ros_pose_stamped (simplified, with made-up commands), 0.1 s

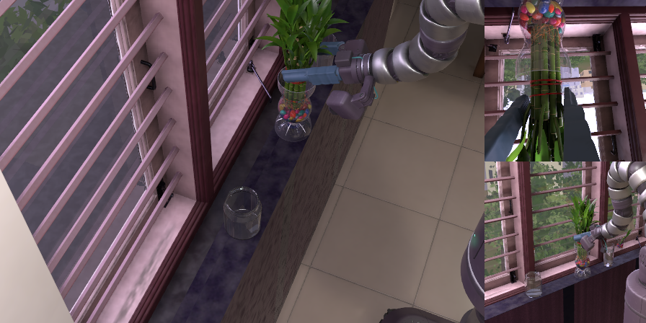R 667 -149 234, 91 8 -41, -12 99 -9, 67. Camera 314 952 1433, 24 -55 -80, -92 -39 0
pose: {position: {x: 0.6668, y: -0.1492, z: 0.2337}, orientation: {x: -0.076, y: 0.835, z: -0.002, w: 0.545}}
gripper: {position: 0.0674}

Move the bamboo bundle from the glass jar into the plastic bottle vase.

pose: {position: {x: 0.6661, y: -0.1487, z: 0.2301}, orientation: {x: -0.076, y: 0.835, z: -0.003, w: 0.545}}
gripper: {position: 0.0583}
